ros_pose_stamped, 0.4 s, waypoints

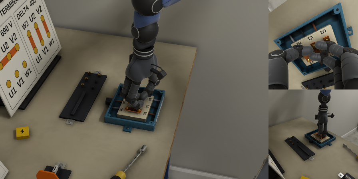R 661 -191 834, 4 0 -100, 8 100 0, 0, tips 0 -12 159, 15 13 162, -15 1 156. Base. Camera -25 680 1718, 50 -62 -60, -77 -64 2
pose: {position: {x: 0.6609, y: -0.1906, z: 0.8336}, orientation: {x: 0.042, y: 0.999, z: 0.000, w: 0.018}}
gripper: {position: 0.0000}
thumb: {thumb_x: 0.0000, thumb_y: -0.0116, thumb_z: 0.1594}
index: {index_x: 0.0152, index_y: 0.0128, index_z: 0.1618}
middle: {middle_x: -0.0152, middle_y: 0.0007, middle_z: 0.1560}
base: {forward: 0.0000, left: 0.0000, turn_left: 0.000}

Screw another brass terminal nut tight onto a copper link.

pose: {position: {x: 0.6586, y: -0.1937, z: 0.8323}, orientation: {x: 0.417, y: 0.908, z: -0.011, w: 0.017}}
thumb: {thumb_x: 0.0000, thumb_y: 0.0038, thumb_z: 0.1488}
index: {index_x: 0.0152, index_y: -0.0046, index_z: 0.1522}
middle: {middle_x: -0.0152, middle_y: -0.0033, middle_z: 0.1533}
base: {forward: -0.0001, left: 0.0002, turn_left: 0.000}
